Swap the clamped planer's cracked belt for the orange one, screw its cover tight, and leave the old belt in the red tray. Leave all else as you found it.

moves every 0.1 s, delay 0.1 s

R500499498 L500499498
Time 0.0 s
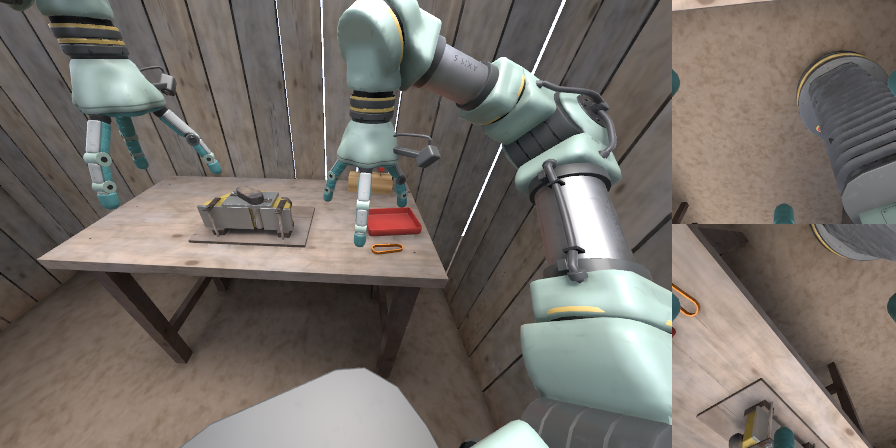C536 R512553337500600500407500463142t500418647i571541647m429541647e576520334 L429536336500600500593500537142t500582647i571459647m429459647e407498272 E479536

R500496499 L500496498
R500490499e499492501 L500490498e502493503
R499481499e498483501 L500481498e501484503
R499472498e498474501 L500473498e502476503
R499467498e498470499 L500467498e505472503
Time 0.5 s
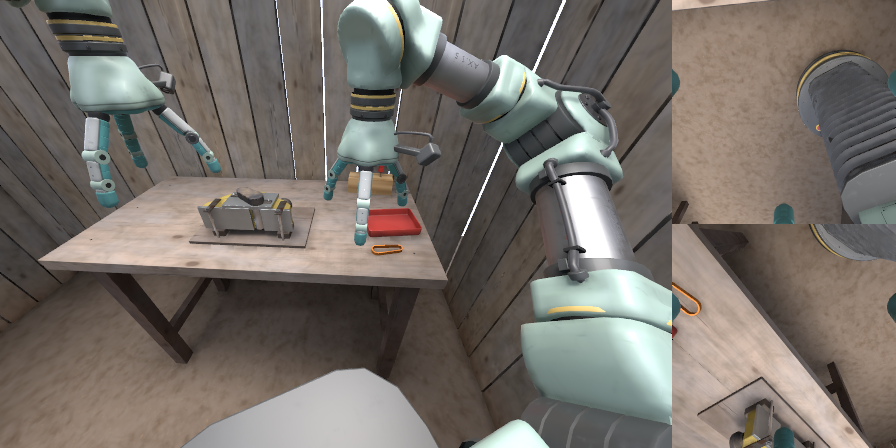C536 R512552337500600500407500463142t500418647i571541647m429541647e576520334 L429535336500600500593500537142t500582647i571459647m429459647e408497272 E479536

R500468498e498471499 L500469498e505473503
R500471499e498473500 L500471499e504475503
R500474499e499476501 L500475499e501477503
R500476499e499476502 L499476499e500477503
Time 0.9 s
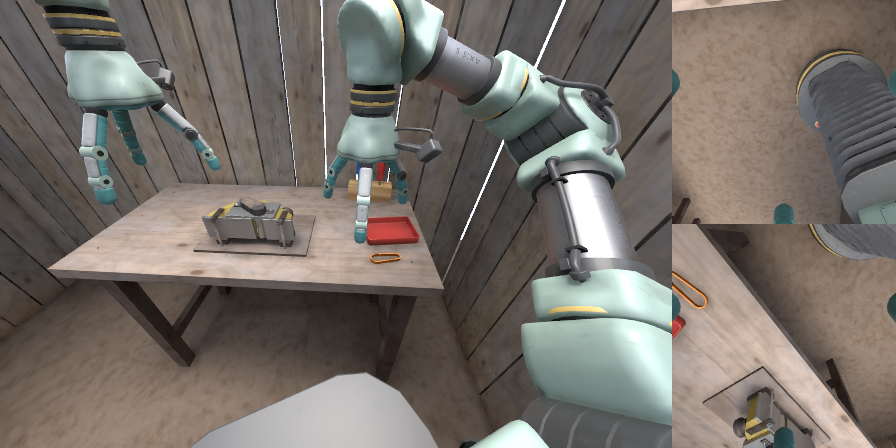C536 R512551337500600500407500463142t500418647i571541647m429541647e576519333 L429534336500600500593500537142t500582647i571459647m429459647e409497272 E479536

R499480498e499480503 L499480498e497479503
R500487498 L499487498e497487503
hold
hold
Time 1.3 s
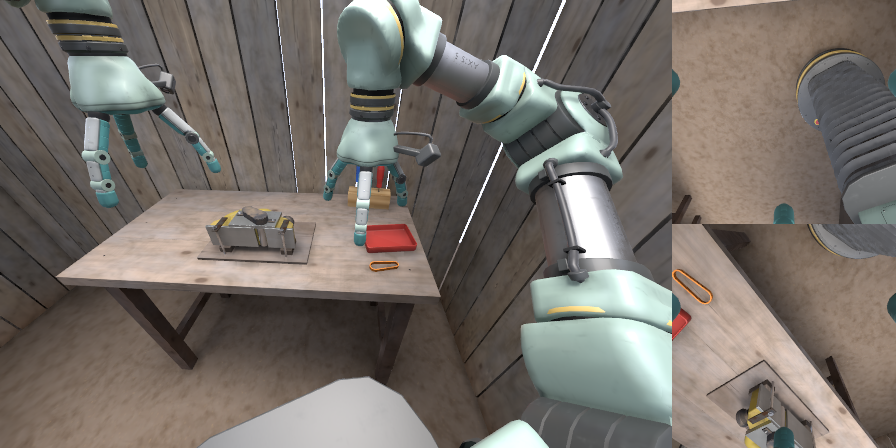C536 R512553337500600500407500463142t500418647i571541647m429541647e576520334 L429535336500600500593500537142t500582647i571459647m429459647e408498272 E479536

hold
hold
hold
R499498498
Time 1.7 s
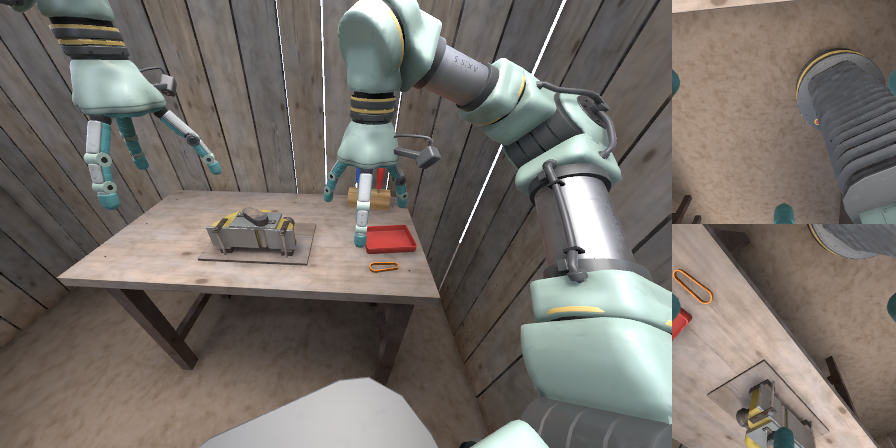C536 R512553337500600500407500463142t500418647i571541647m429541647e577521334 L429536336500600500593500537142t500582647i571459647m429459647e407498272 E479536

B504498504
L500499498 B511495511
B520492520
B529488527
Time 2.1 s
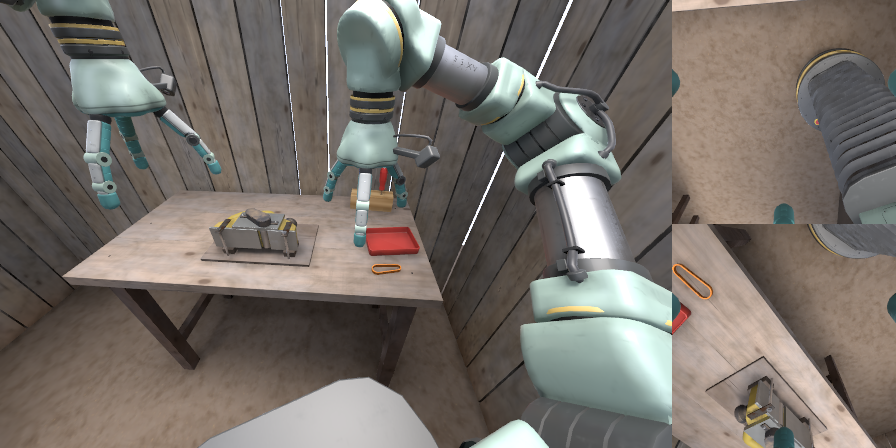C536 R512552338500600500407500463142t500418647i571541647m429541647e577521334 L428535336500600500593500537142t500582647i571459647m429459647e407498273 E479536

B537485534
B543483541
B548482546
B551480549
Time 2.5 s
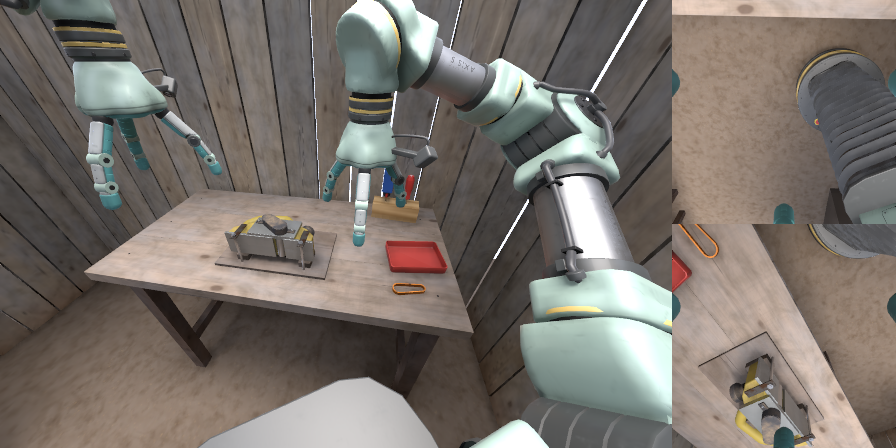C536 R511553338500600500407500463142t500418647i571541647m429541647e577521330 L428536337500600500593500537142t500582647i571459647m429459647e408498272 E479536

B553479550
B553480550
B552480549
B549481546
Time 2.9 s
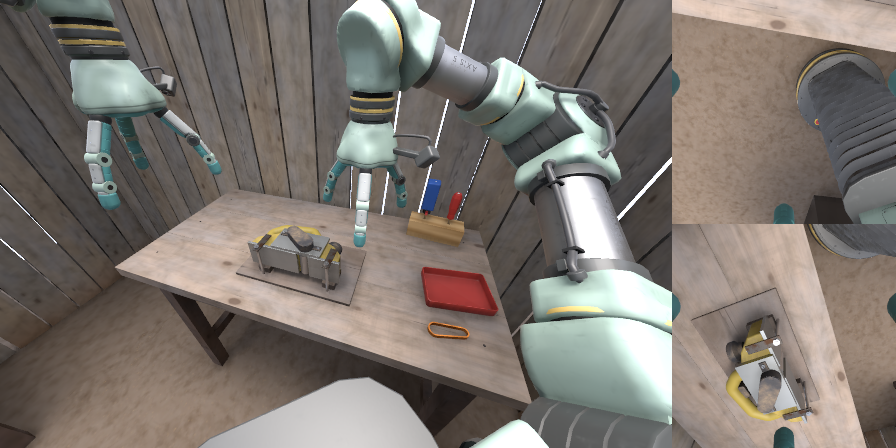C536 R512553337500600500407500463142t500418647i571541647m429541647e578521329 L429536336500600500593500537142t500582647i571459647m429459647e408498271 E479536

B544483542
B537486536
B530488529
B522491521
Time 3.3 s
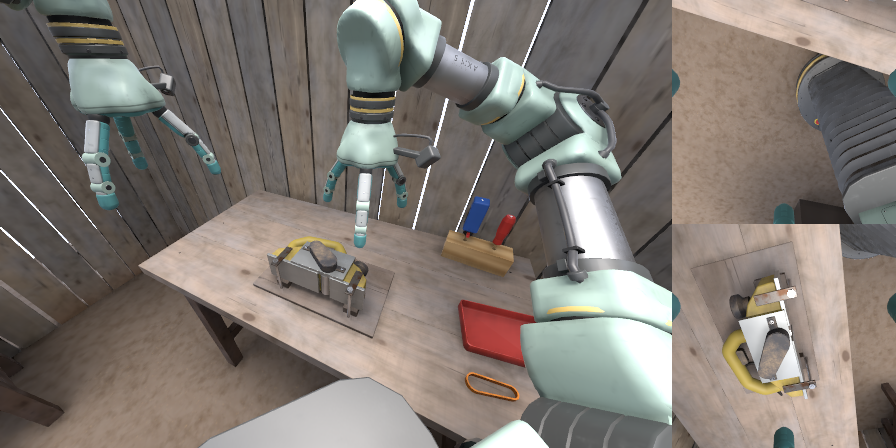C537 R512553336500600499407500463142t500418647i571541647m429541647e577520330 L429536335500600499593500537142t500582647i571459647m429459647e407498269 E479536

B513494513
hold
hold
hold
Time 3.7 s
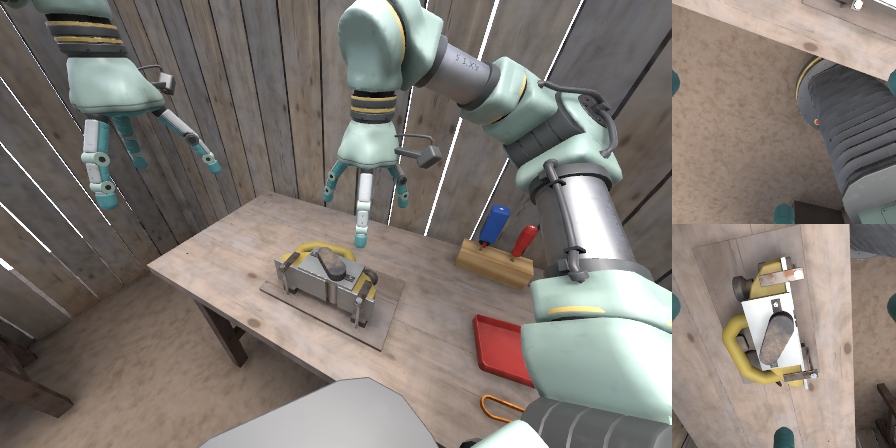C537 R512553336500600500407500463142t500418647i571541647m429541647e577520333 L429536335500600500593500537142t500582647i571459647m429459647e407497270 E479536

hold
hold
hold
hold
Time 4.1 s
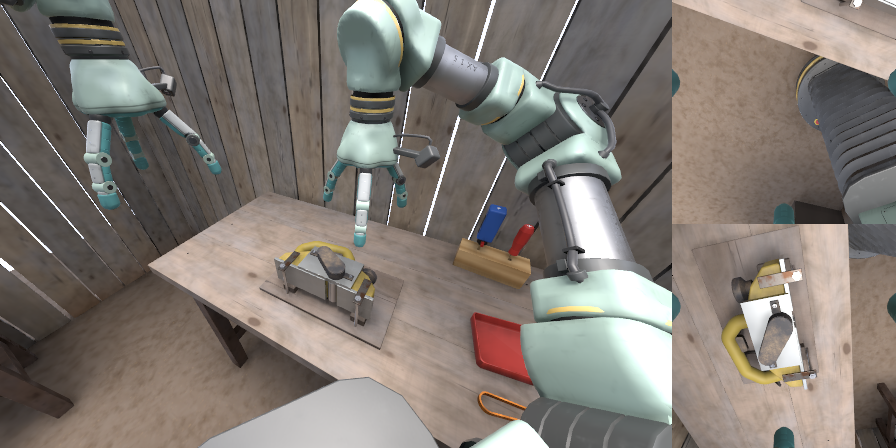C536 R512553337500600500407500463142t500418647i571541647m429541647e576521334 L429536336500600500593500537142t500582647i571459647m429459647e407498272 E479536

hold
hold
hold
hold
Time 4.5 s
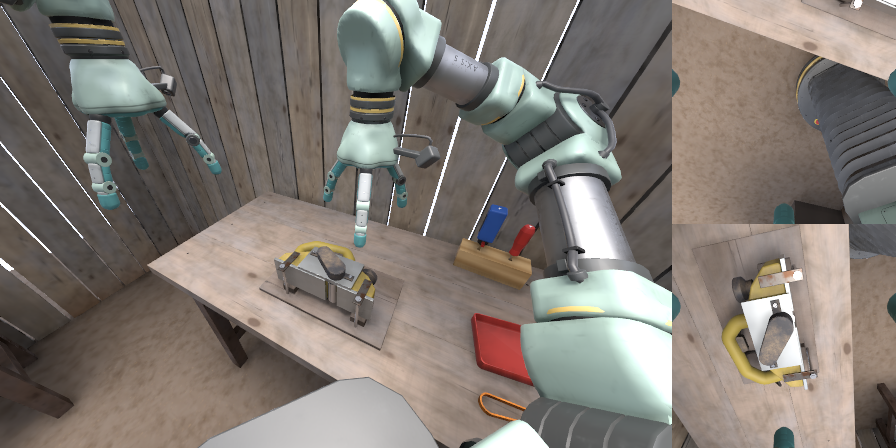C536 R512553337500600500407500463142t500418647i571541647m429541647e576521334 L429536336500600500593500537142t500582647i571459647m429459647e407498272 E479536

hold
R516503506500499500500t500502500i499499500m501499500
R533506514500497500500t500510500i492495500m508495500
R550509521500496500500t500512500i490494500m510494500
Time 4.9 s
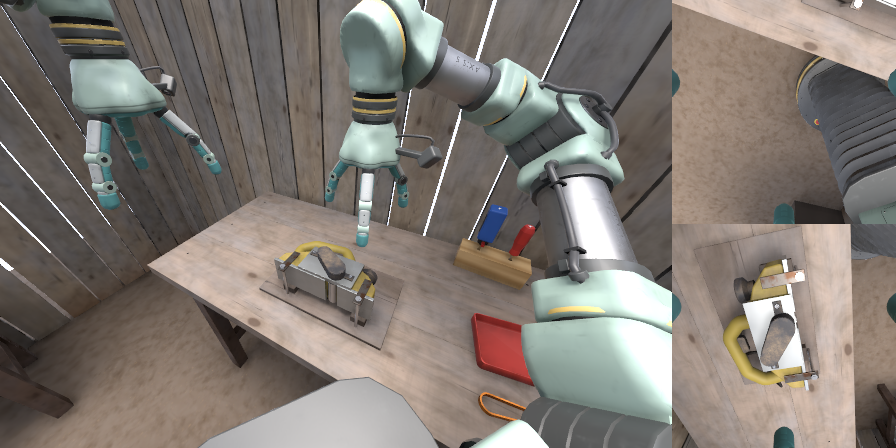C536 R514554338500600500407500463142t500420647i570540647m430540647e578521334 L429536336500600500593500537142t500582647i571459647m429459647e408498272 E479536

R558511525500495500500t500510500i491495500m509495500
R562512527500495500500t500507499i491495499m509495499
R563512528501494500500t500506500i491495500m509495500
R562512528501494500500t500505500i491495500m509495500
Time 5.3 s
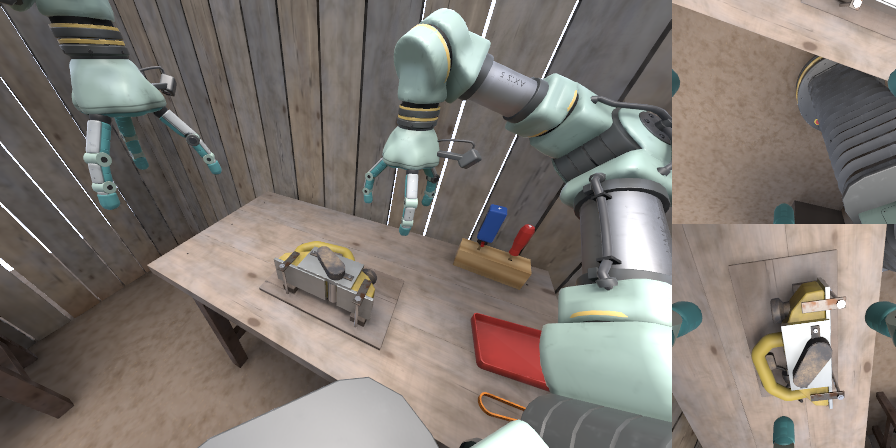C536 R533558347500600499410499457116t500433647i557533647m443533647e593524327 L429536336500600500593500537142t500582647i571459647m429459647e407498272 E479536

R562512528501494499500t500506500i490494500m510494500
R562513527500495499500t500507500i490494500m510494500
R562512527500495499500t500508500i490494500m510494500
R562512527501495500500t500508500i490494500m510494500
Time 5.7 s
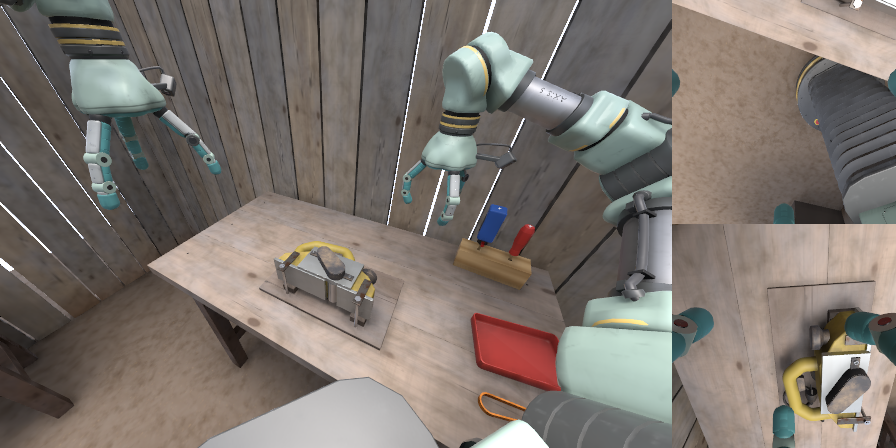C536 R555563358500600499413499451093t500441647i545526647m455526647e607528319 L429536336500600500593500537142t500582647i571459647m429459647e407498272 E479536

R562512528501494499500t500508500i491495500m509495500
R563512528501494499500t500508500i496498500m504498500
R562512527501494499500t500508500i496498500m504498500
R562512527501495499500t500501500
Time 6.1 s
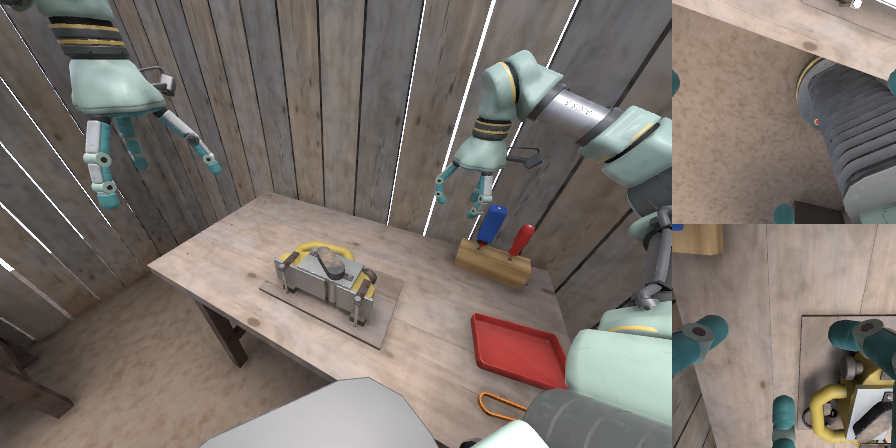C536 R576567368500600500416499446073t500451647i537521647m463521647e614532314 L428536336500600500593500537142t500582647i571459647m429459647e407498272 E479536

R562512527501495499500t500508499i487492497m513492497
R562512528500495499500t500503500i499500500m501500500
R561512527500494500500t500505500i502501500m498501500
R556510525501495499500t500503500
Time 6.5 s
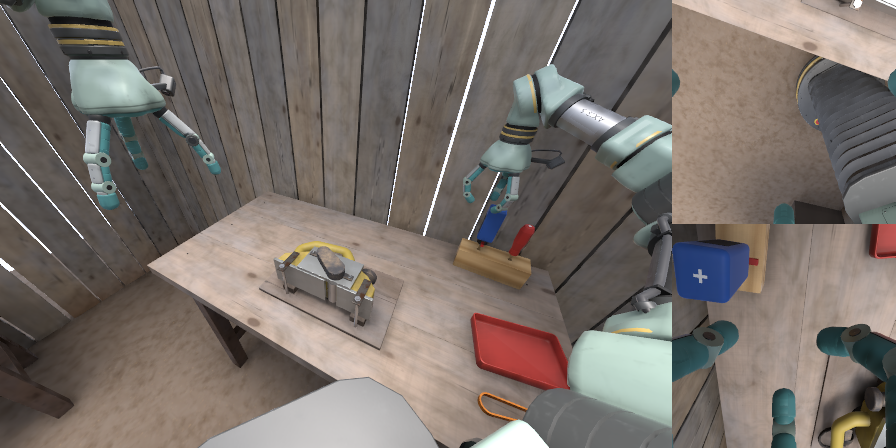C536 R598572378500600499420499441060t500457646i531518646m469518646e615534312 L428536336500600500593500537142t500582647i571459647m429459647e407498272 E479536

R548508521501495499500
R531505513
hold
R503499500
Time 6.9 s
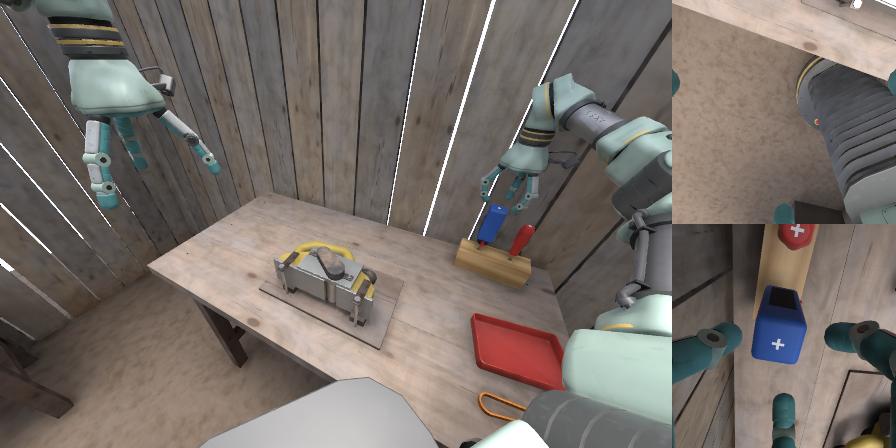C536 R613576385500600499423499437064t500460646i534520646m466520646e612533316 L428536336500600500593500537142t500582647i571459647m429459647e406498272 E479536

hold
hold
hold
hold
R498497498
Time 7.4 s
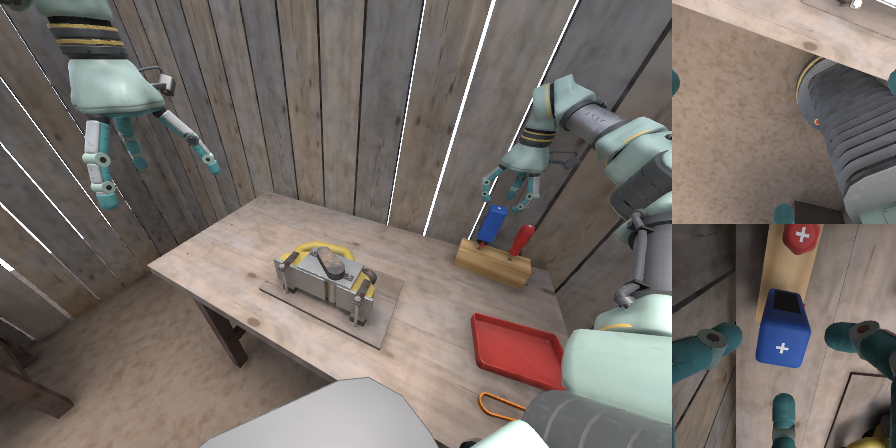C536 R614576385500600500423500437064t500460646i534520646m466520646e611533316 L428536336500600500593500537142t500582647i571459647m429459647e407498272 E479536

R497496497
hold
hold
hold
hold
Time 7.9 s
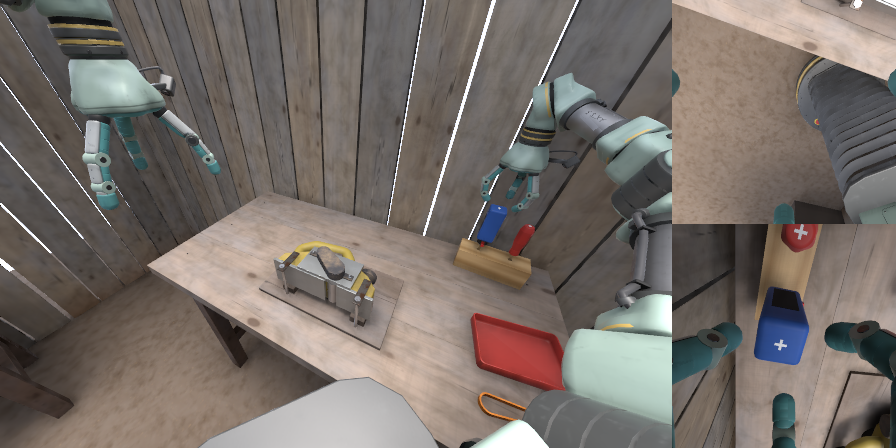C536 R613575385500600500423500436064t500460646i534520646m466520646e612533316 L428536336500600500593500537142t500582647i571459647m429459647e407498272 E479536

R500508499500502500500
R500518500501504501500
R500533500
R499542499
R499549499500501500500
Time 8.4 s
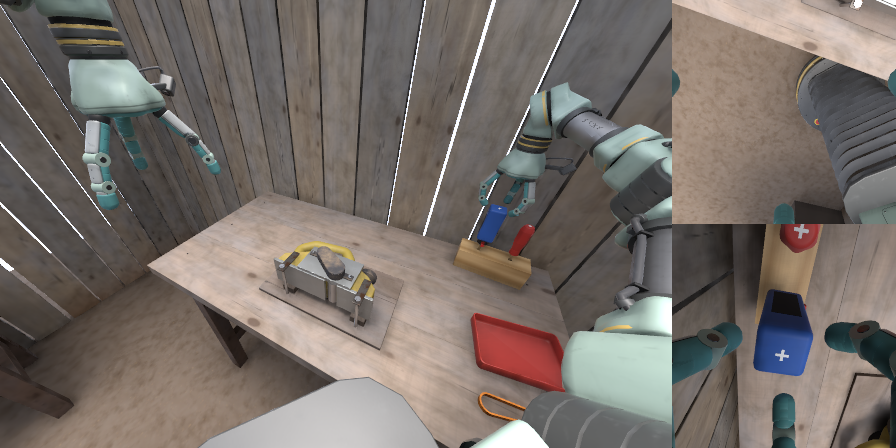C536 R614581386500600500421500439064t500460646i534520646m466520646e613536316 L428536336500600500593500537142t500582647i571459647m429459647e407498272 E479536

R499549498
R499543498
R499533498
R499523498
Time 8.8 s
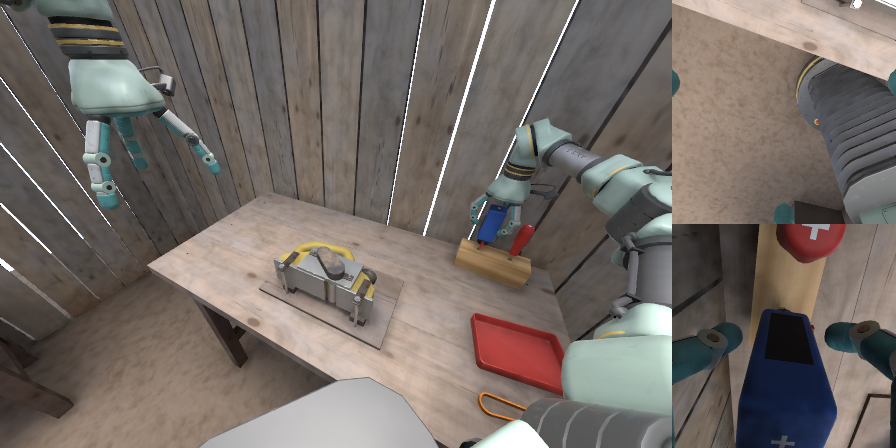C536 R613598386500600500420500440064t500460646i534520646m466520646e616545315 L428536336500600500593500537142t500582647i571459647m429459647e407498272 E479536

R500514498
R499507498
hold
hold
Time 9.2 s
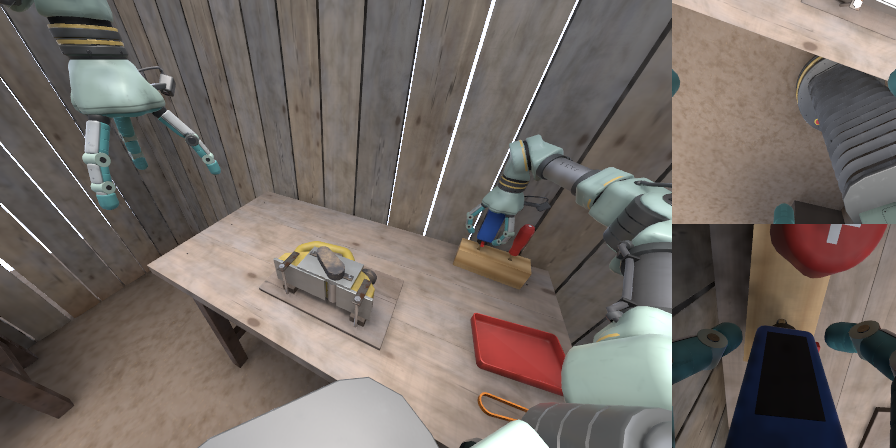C536 R613605386499600500420500440064t500460646i534520646m466520646e617547314 L428536336500600500593500537142t500582647i571459647m429459647e407498272 E479536

Rt500504500i497498500m503498500
Rt500512500i490494500m510494500
Ri490494500m510494500
Rt500512500i490494500m510494500
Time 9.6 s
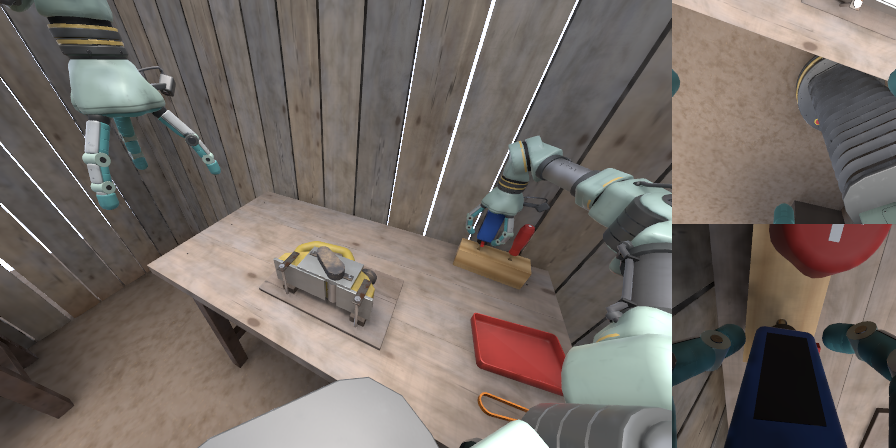C536 R613605386499600500420500440056t500464646i531518646m469518646e617548314 L428536336500600500593500537142t500582647i571459647m429459647e407498272 E479536

Rt500504499i494496498m505497498
Rt500516493i479487490m518490491
Rt500527486i466479478m531482480
Rt500531483i463477474m534481476
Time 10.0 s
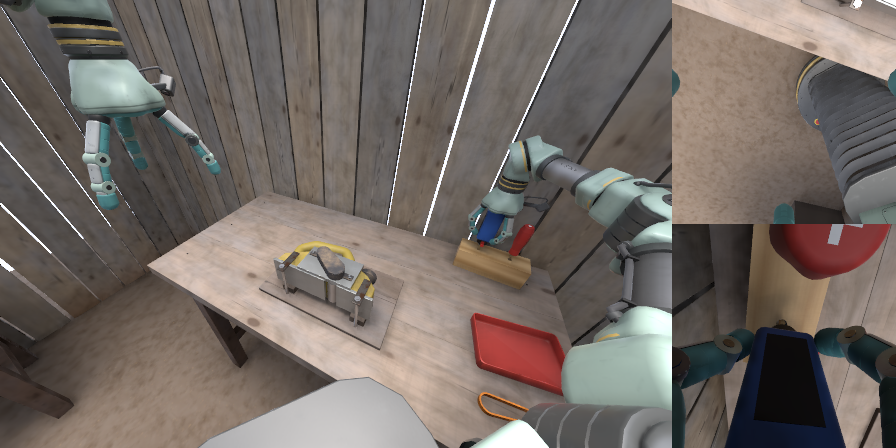C536 R613605386500600500420500440043t500470647i527516647m476513646e617548314 L428536336500600500593500537142t500582647i571459647m429459647e407498272 E479536

Rt500530485m533482478
Ri465476475
hold
Rt500529485
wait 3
Ri466475476
R500496497
hold
Ri466474475m532483479
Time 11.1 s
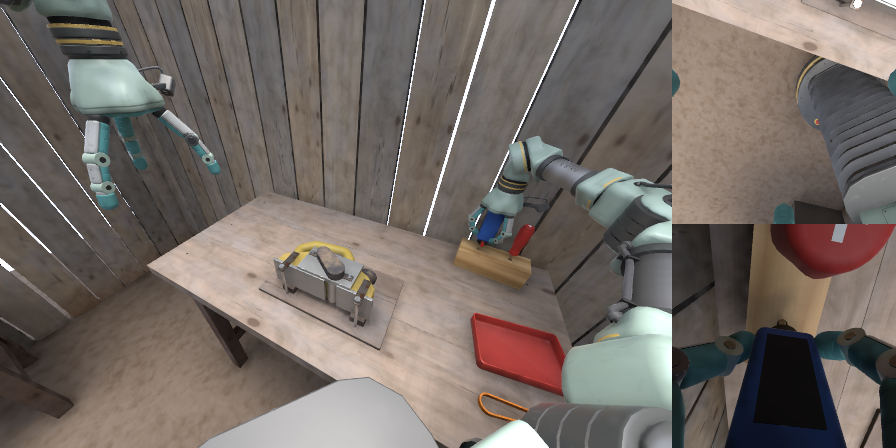C536 R613605386499600500420500440041t500471646i525517646m477513645e617548314 L428536336500600500593500537142t500582647i571459647m429459647e406498271 E479536

hold
hold
R499484498 L506506499501489496500
R499470498 L514513501502477492500
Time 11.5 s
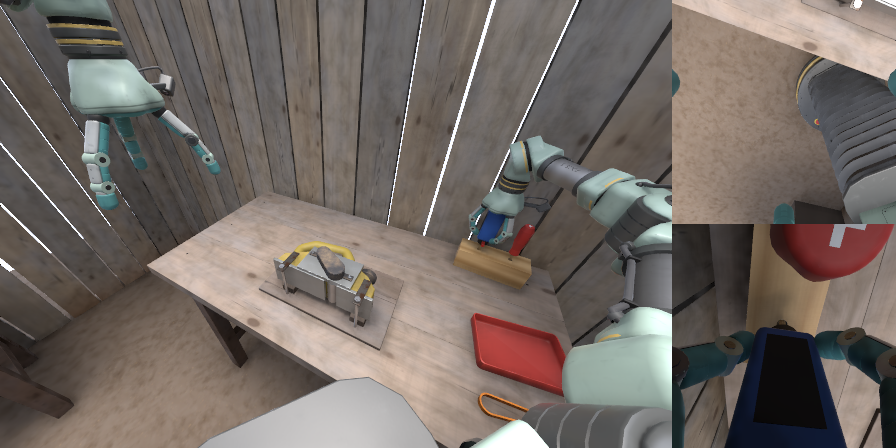C536 R613605385499600501420500440041t500471646i525516646m477513645e617548314 L428536336500600500593500537142t500582647i571459647m429459647e406498271 E479536

R499453498 L521521503503465487500
R496445497 L524524504502460484500
R482444496500499499500i466473475 L526525505500457482500
R466451493500498499500 L528526505498456481500
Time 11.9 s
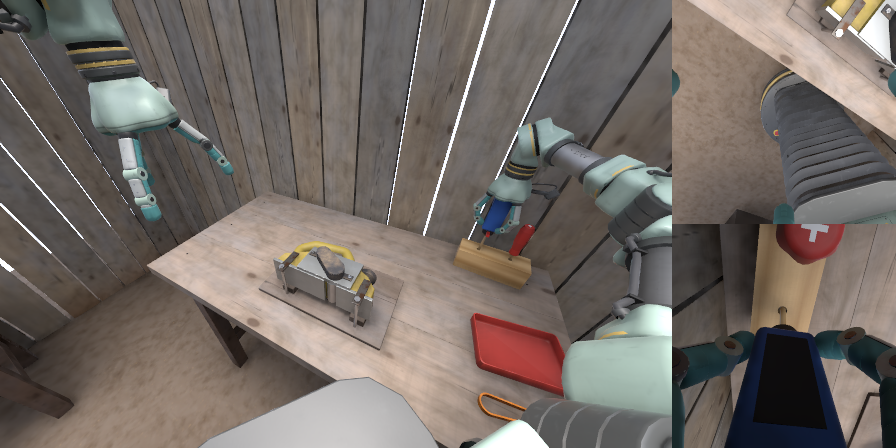C536 R613593385499600501420500440041t500471646i526516646m478513645e616543314 L435542338511599504575489565142t500582647i571459647m429459647e400505273 E479536

R449463491500494499500 L528526505496456481500
R441474489499490500500 L528526505494456480500
R436481489499487500500 L527526505492457479500
R434485489499488500500e485488510 L526526505490458478500
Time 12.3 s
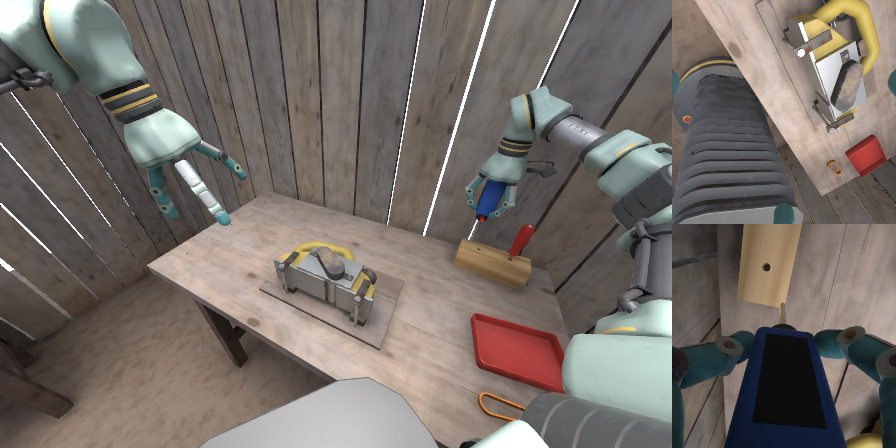C536 R599579383500600501424501435041t500471646i526516646m478513645e614537315 L445551340529595511530480593142t500582647i571459647m429459647e393518276 E479536

R434487488500489500500 L524525505488459477500
R433487488500489501500 L523524504486460476500
R433487488500489501500 L521524503484461476500
R433487488500489501500 L520523503483463475500
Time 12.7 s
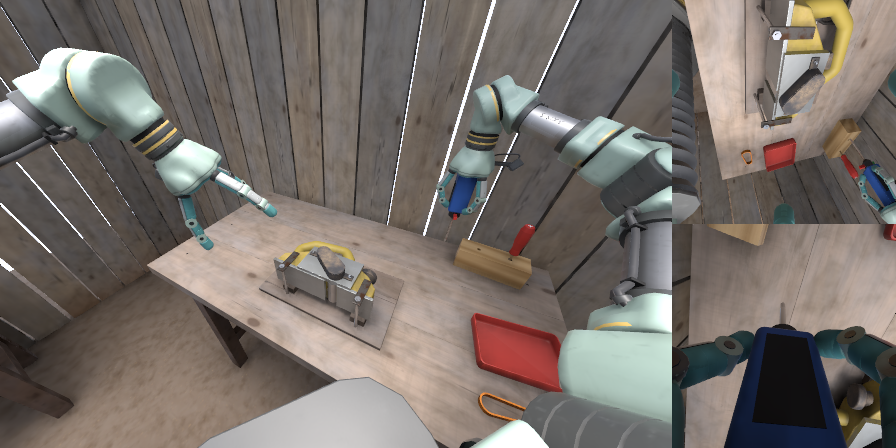C536 R577575380500600500434500425041t500471646i526516646m478513645e609533319 L454560343546587518478492597142t500582647i571459647m429459647e388533279 E479536

R434488488500490500500t500530484i466473474m531483480 L518523503481464475500
R434488488500490500500 L517524503481467475500
R434488489500490500500 L519531503485476481500
R433488489500490501500 L522538504491486488500
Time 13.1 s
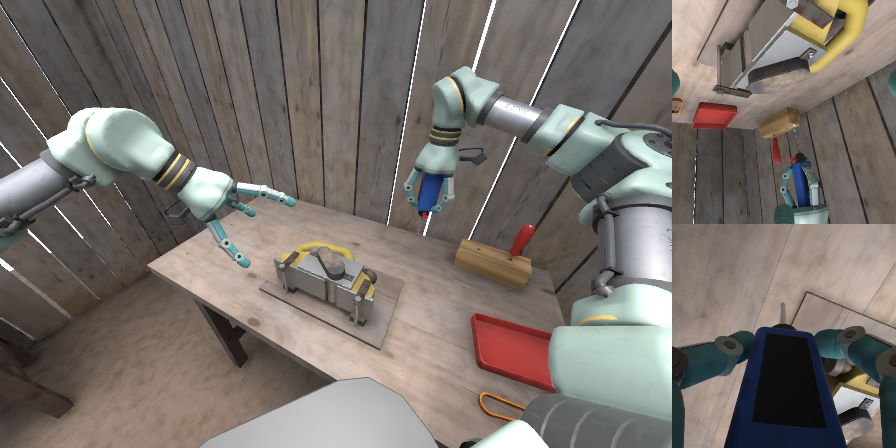C536 R554572376500600500444500417041t500471646i526516646m478513645e600530325 L462568345561576524441523578142t500582647i571459647m429459647e385548279 E479536

R433488489500490501500 L519539503496494495500
R434488488500490501500i466473474m530483481 L513534501
R434488488500490500500 L506521499
R434487488500489500500
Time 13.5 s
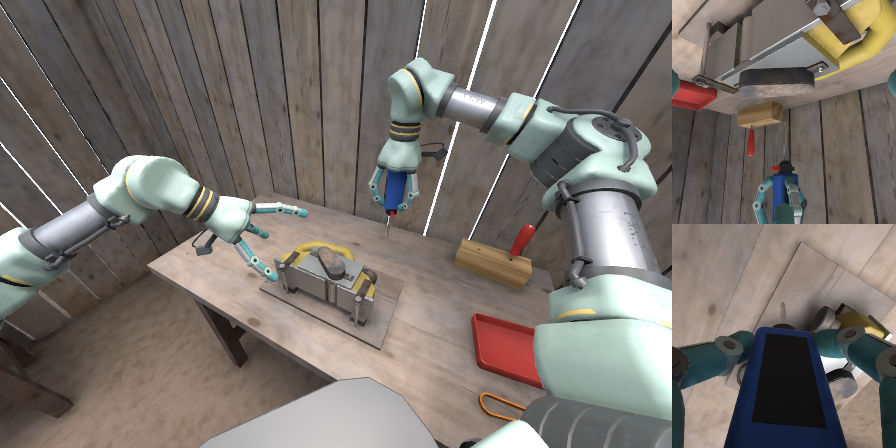C536 R532569373500600500454500411041t500471646i526515646m479513645e587526331 L468581346566571526435535568142t500582647i571459647m429459647e386560280 E479536

R433487488500489500500 L500502498500500500500
R434488488500490501500 L499499498
R434488488500490501500
R435488489501490501500m529483482
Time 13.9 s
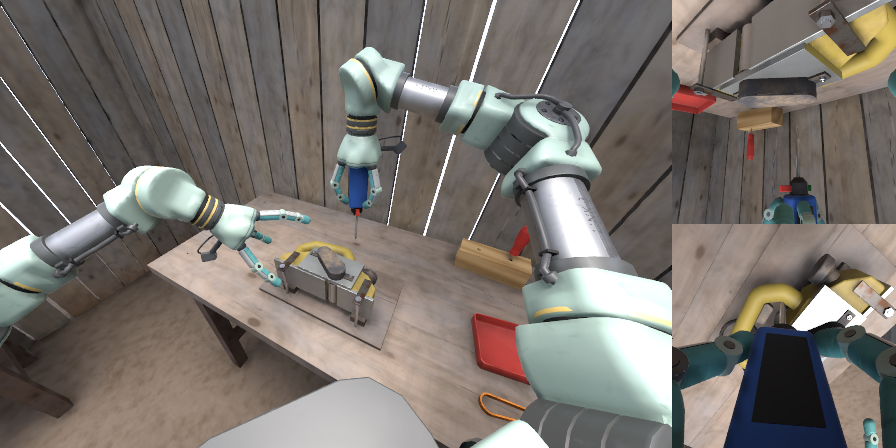C536 R509565369500600500466500406041t500471646i527515646m479513645e570522336 L469584346566571526435535568142t500582647i571459647m429459647e386562280 E479536

R440489489501491500500
R448490490501492500500
R466493493
R484495496500497501500
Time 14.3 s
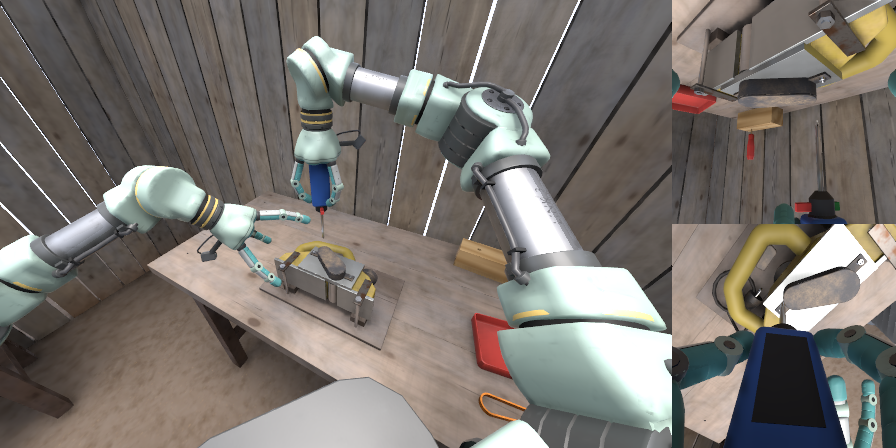C536 R488562366500600500476500403041t500471646i527515646m479513645e551519337 L469583346566571526435535568142t500582647i571459647m429459647e386562280 E479536

hold
hold
Ri465473473m528483482
hold
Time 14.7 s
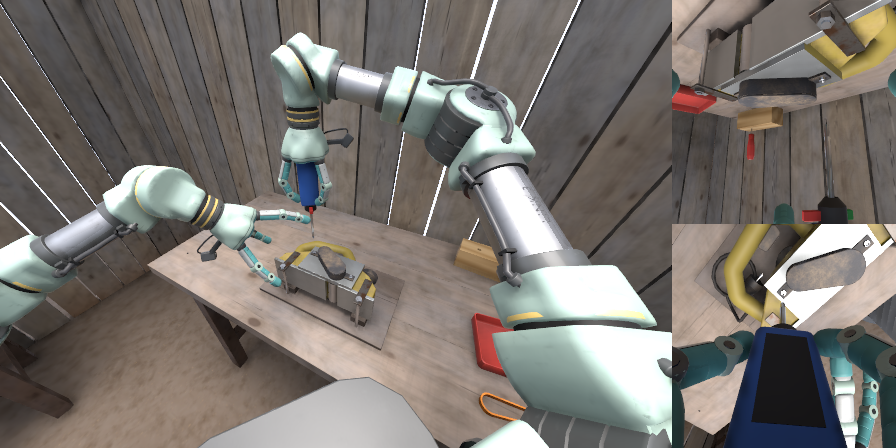C536 R484561365499600500479500402041t500471646i527515646m479513645e547518337 L469583346566571526435535568142t500582647i571459647m429459647e386562280 E479536

hold
R500499498 L500498498
R501499499
R501499499
Rm527483483 L500498498
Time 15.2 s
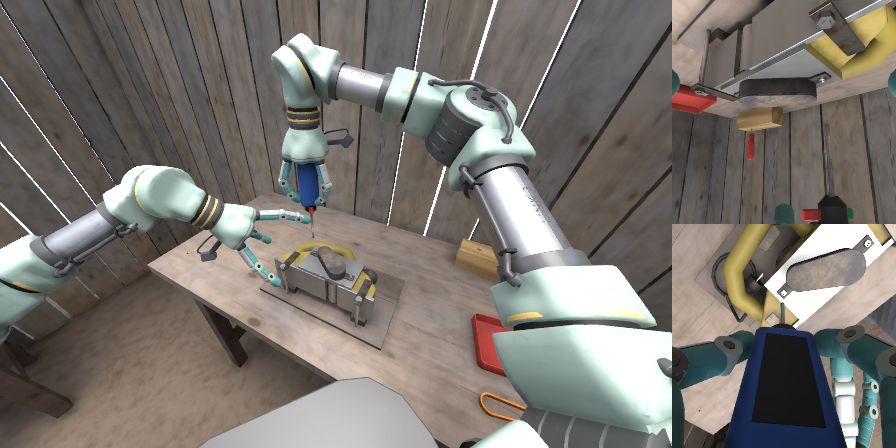C536 R484562365499600500479500402041t500471646i527515646m479513645e548519337 L469583346566571526435535568142t500582647i571459647m429459647e386562280 E479536

hold
hold
L505498502
L509498506
L510498511
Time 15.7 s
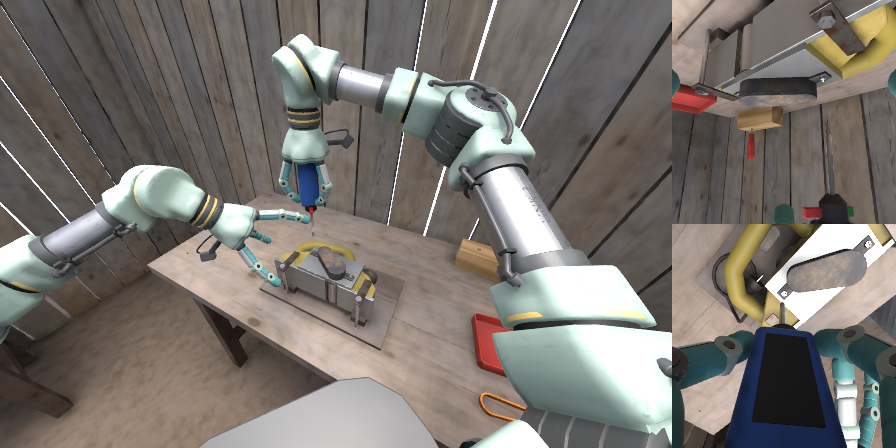C536 R484562366499600500478500402041t500471646i526515646m478513645e548519337 L469583346566571526435535568142t500582647i571459647m429459647e386562280 E479536

L507498513
L502498513
L500498512
Ri465472473m526483484 L498499508
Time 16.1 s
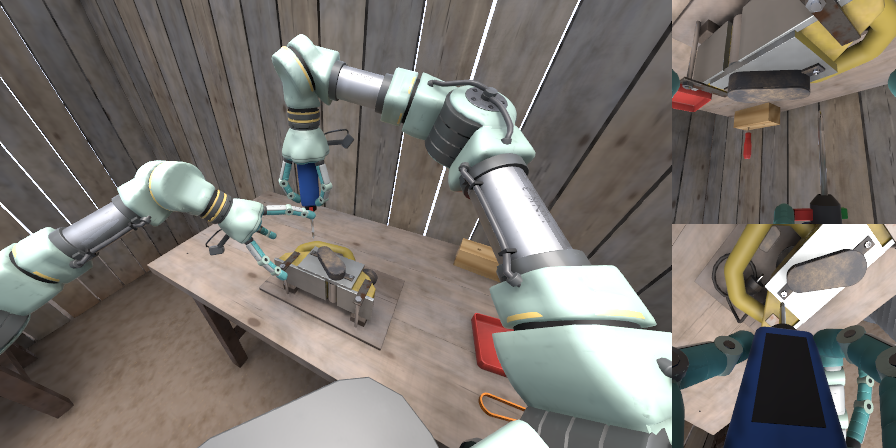C536 R484562366499600500478500402041t500471646i526515646m478513645e548519337 L472583351566571525435535568142t500582647i571459647m429459647e390561284 E479536

hold
hold
L500499499500499500500m498503500
L501498498m499501500
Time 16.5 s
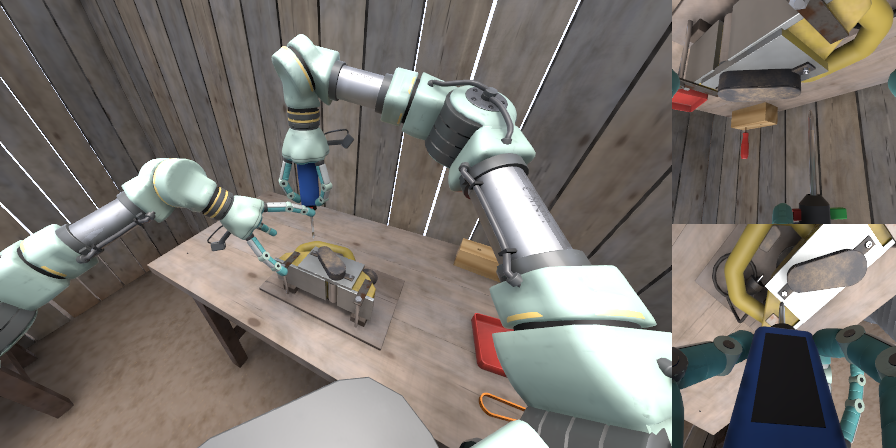C536 R484562366499600500479500402041t500471646i527515646m478513645e548519337 L471583353566571526435535568142t500582647i571459647m430459647e391560284 E479536

hold
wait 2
Rt501530484i465472472m525484485
L501499495
L502499488
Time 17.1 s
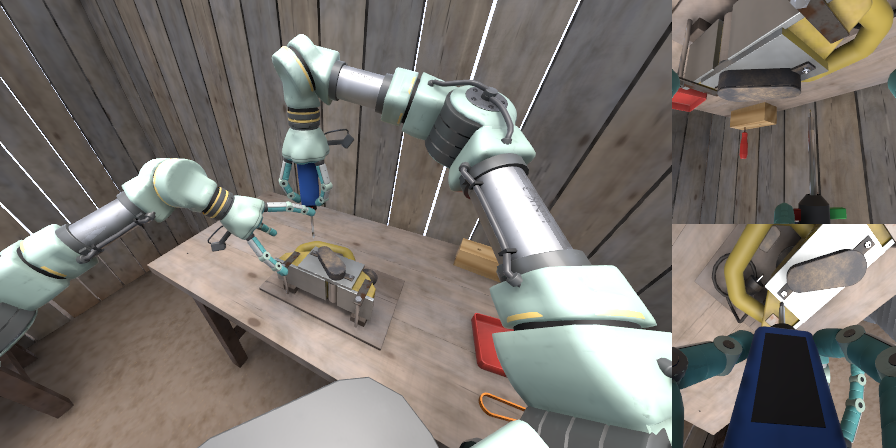C536 R484562366499600500478500402041t500471646i527515646m478513645e548519337 L471583353565571526435535567142t500582647i571459647m429459647e391560284 E479536

L502499480e494509494
L501499474m500499500e490507491
R500504498 L498498469e486507487
R500514497 L496498464
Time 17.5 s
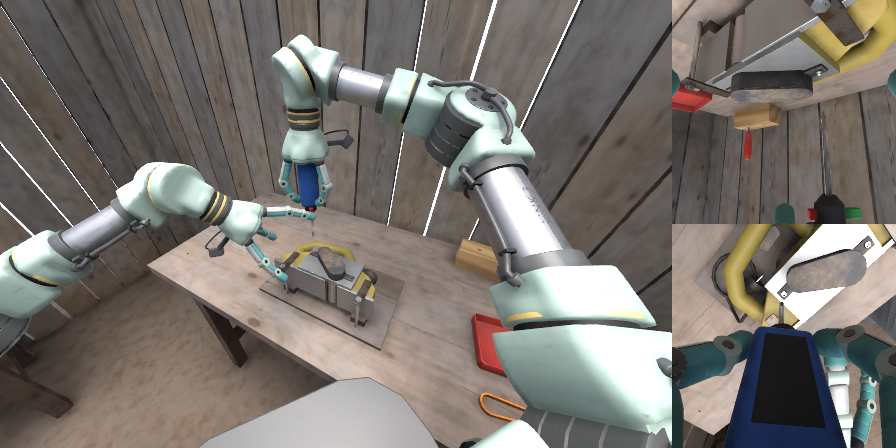C536 R484562366499600500479500402041t500471646i527515646m478513645e548519337 L472583348565571526435535567142t500582647i571459647m429459647e389562282 E479536

R500522497499500501500 L495498463
R501525498 L495499467
R501521499 L497499476
Rm524484486
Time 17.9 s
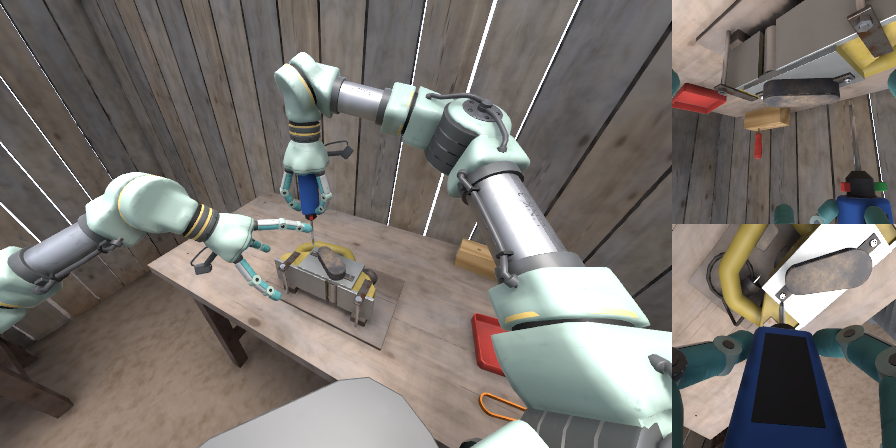C536 R484569365499600499479499402041t500471646i527515646m478513645e549523339 L470583337565571526435535567142t500582647i571459647m429459647e383564277 E479536

L500499494
hold
hold
hold
R501500498
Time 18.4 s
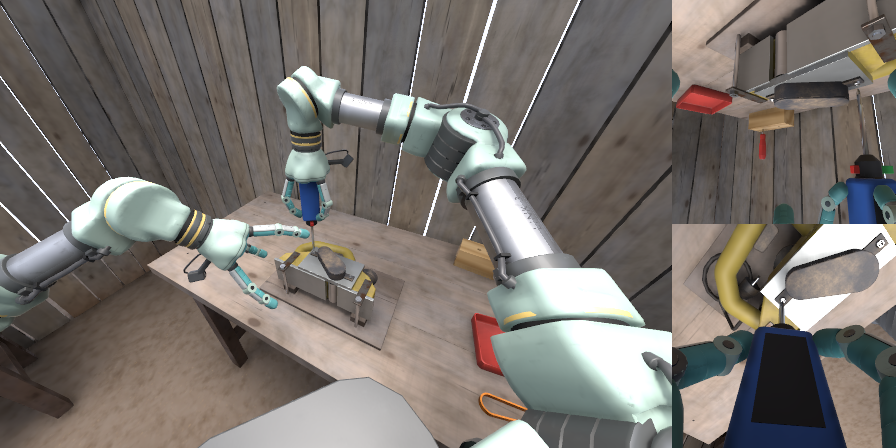C536 R484572365498600499479499402041t500471646i526515646m478513645e550526340 L470583334565571526435535567142t500582647i571459647m429459647e381564275 E479536

R500505498
R500510497
R500512498
R501512498
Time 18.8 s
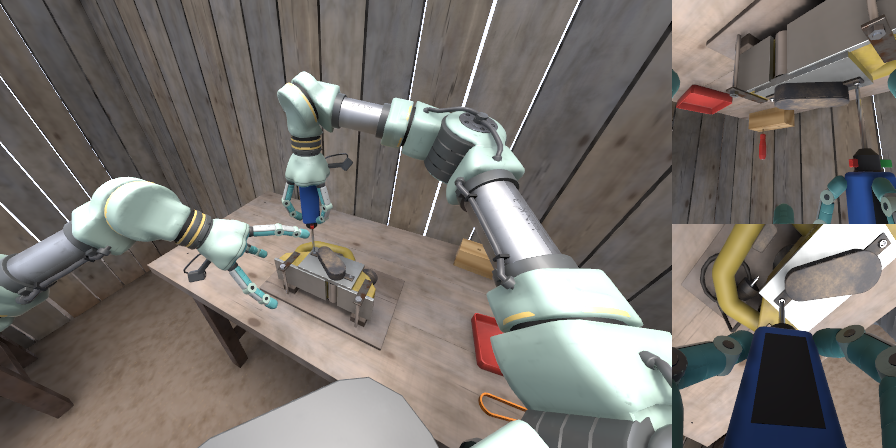C536 R484574365498600499478499402041t500471645i527515646m478512645e550527340 L470583334565571526435535567142t500582647i571459647m429459647e381564275 E479536

R501514499t501530485m523485487
R500513500i463480476m532482477
R500511500
R500510500
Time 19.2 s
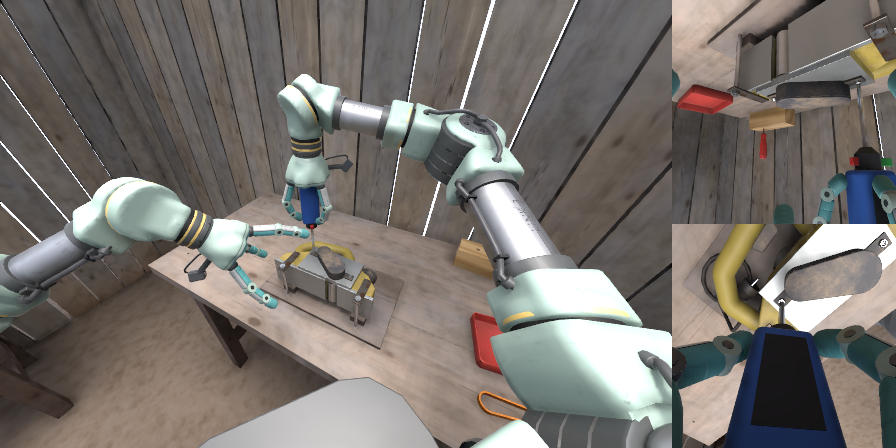C536 R484574366498600500478500402040t500471645i526515646m479512645e550528342 L470583334565571526435535567142t500582647i571459647m429459647e381564276 E479536

R501509500
hold
R501509499
hold
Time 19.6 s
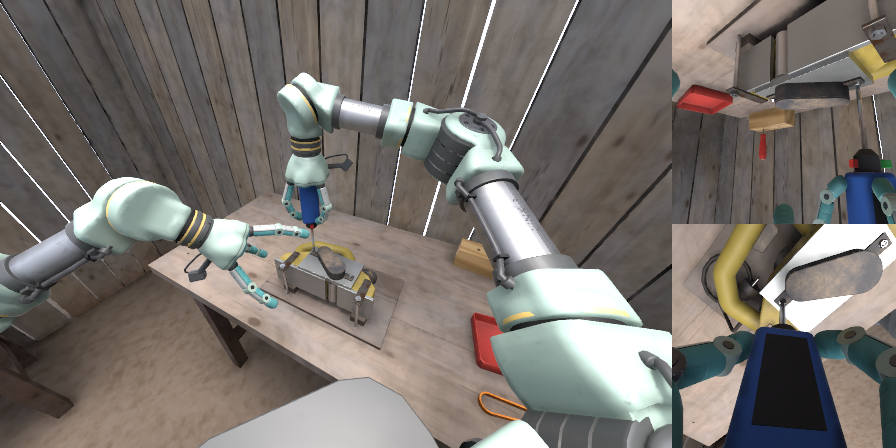C536 R484574366498600500478500402040t500471645i526516646m479513645e550527341 L470583334565571526435535567142t500582647i571459647m429459647e381564276 E479536

R501508499
hold
hold
hold
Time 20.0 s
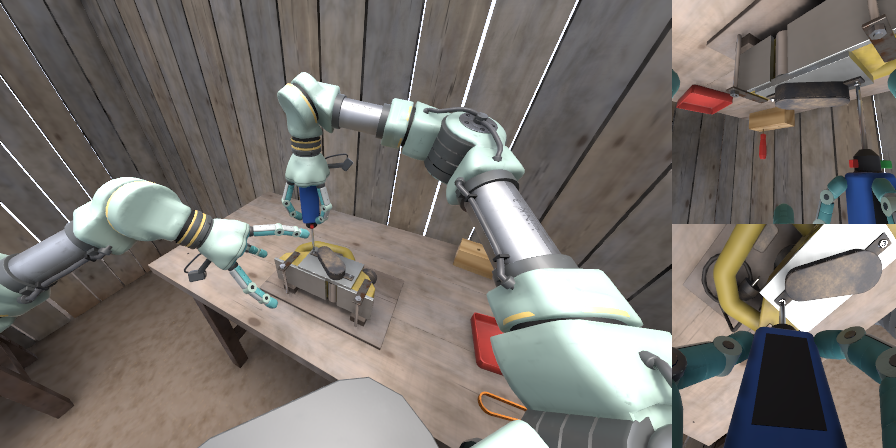C536 R484574366498600500478500402040t500471645i526516646m479513645e550527341 L470583334565571526435535567142t500582647i571459647m429459647e381564276 E479536

hold
hold
R500509499
hold
